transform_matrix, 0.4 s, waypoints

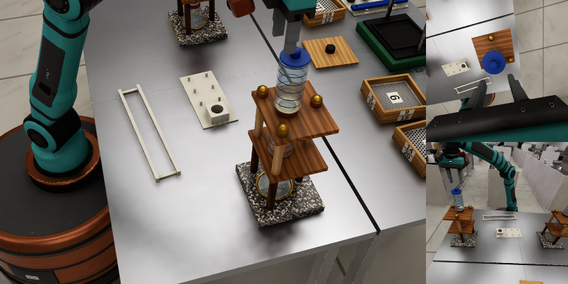R 384 -651 491, 0 0 -100, -35 -94 0, 46. Base. Camera -143 -1150 1008, 39 54 -75, 81 -59 0
matrix: 0.937 -0.350 0.002 0.384 -0.350 -0.937 0.002 -0.651 0.002 -0.002 -1.000 0.491; gripper: 0.046
base: 0.000 0.000 0.000

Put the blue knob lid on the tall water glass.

matrix: 0.937 -0.349 0.002 0.295 -0.349 -0.937 0.001 -0.616 0.002 -0.002 -1.000 0.500
base: 0.000 0.000 0.001
